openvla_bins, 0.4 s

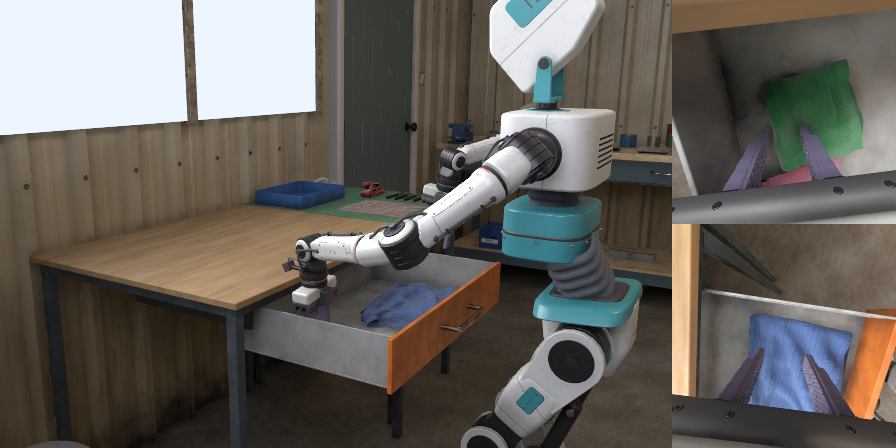R 305 52 2024, -15 94 31, 84 29 -46, 60. L -42 301 1651, 6 95 32, 53 -30 80, 46. Base. Camera 1303, 0 -98 -22

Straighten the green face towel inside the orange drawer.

128 128 128 128 128 128 119 130 127 138 139 129 122 92 128 128 128
